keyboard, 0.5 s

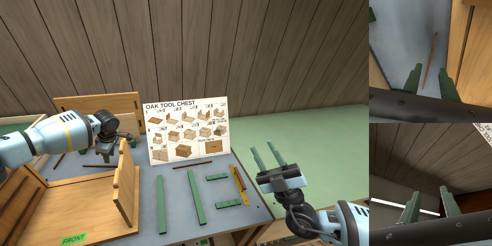R 229 310 304, -42 -62 66, -72 67 17, 38. L -343 512 443, -25 97 2, -4 0 -100, 33. Base. Head 2 36. Camera 589, 0 59 81, 100 0 0

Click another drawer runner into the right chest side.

L> a13 f46 w1 q1 x17
